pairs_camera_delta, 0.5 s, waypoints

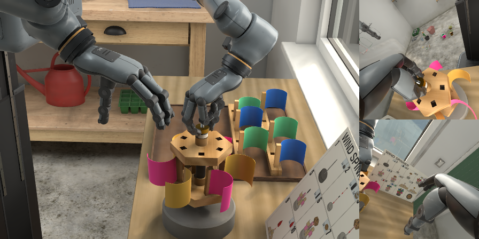R -77 -6 937, 19 90 40, 94 -4 -35, 96, tips 17 -13 122, 29 106 123, 6 107 125, -18 107 121. L 48 15 1182, -5 89 45, 87 -18 46, 21, tips 17 -27 123, 25 -65 125, 6 -64 124, -14 -42 56. Base. Camera 812, 2 -88 -47

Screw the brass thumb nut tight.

R: position x=+0 y=+0 z=+0 rotation rx=+0.0 ry=+0.0 rz=+0.0 thumb thumb_x=+0 thumb_y=+0 thumb_z=+0 index index_x=+0 index_y=+0 index_z=+0 middle middle_x=+0 middle_y=+0 middle_z=+0 ring ring_x=+0 ring_y=+0 ring_z=+0 | L: position x=+0 y=+0 z=-1 rotation rx=+0.1 ry=-0.2 rz=-0.1 grip=+7 thumb thumb_x=+0 thumb_y=+4 thumb_z=+0 index index_x=+0 index_y=-3 index_z=+0 middle middle_x=+0 middle_y=-4 middle_z=+0 ring ring_x=+0 ring_y=+0 ring_z=+1 | base forward=+0 left=+0 turn_left=+0.0
